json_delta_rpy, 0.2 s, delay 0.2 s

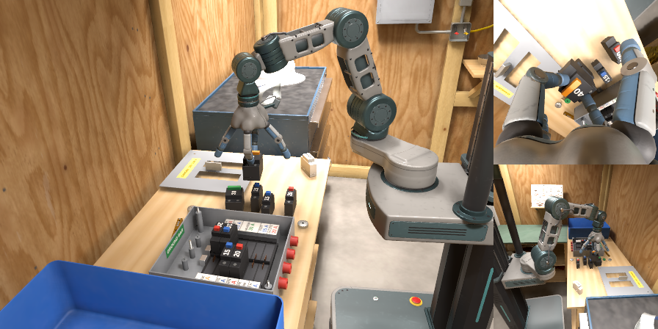R 513 15 165, -1 -1 -100, 2 100 -1, 38, tips 0 -28 156, 102 0 153, 0 28 157, -105 0 153. Base. Camera 331 1069 704, 17 -87 -47, -99 -16 -6

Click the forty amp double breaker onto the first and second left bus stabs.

{"arm": {"position": {"x": 8.8, "y": 52.1, "z": 1.4}, "rotation": {"roll": -0.2, "pitch": 0.0, "yaw": -0.9}, "grip": 0.14, "ring": {"ring_x": 3.7, "ring_y": 0.0, "ring_z": 2.4}}}
